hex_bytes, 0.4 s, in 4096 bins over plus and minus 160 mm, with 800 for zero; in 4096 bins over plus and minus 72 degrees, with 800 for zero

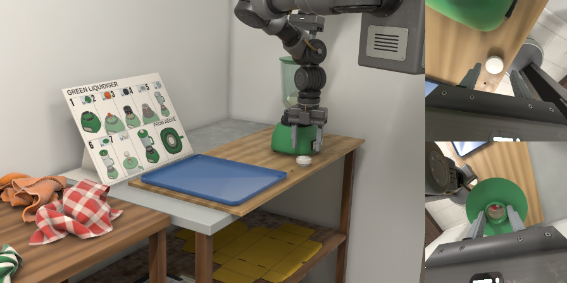R 289 191 1797, -13 98 -12, -71 -1 71, 46. L 294 458 1634, 0 100 0, 91 0 -41, 64. Camera 534, 0 26 96, 100 -1 0

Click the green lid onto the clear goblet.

81B801771800800800B2C8008008008008008006B3
